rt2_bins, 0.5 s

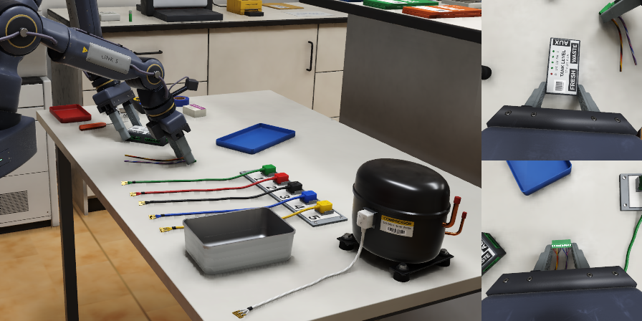R 363 455 15, 24 37 -90, 84 -55 0, 38. L 162 542 18, 50 4 -87, 9 -100 0, 60. Camera 1102 -856 535, -39 86 -33, 91 42 3

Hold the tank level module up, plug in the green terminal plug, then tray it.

0 130 118 167 128 121 155 253 136 121 165 135 126 105 138
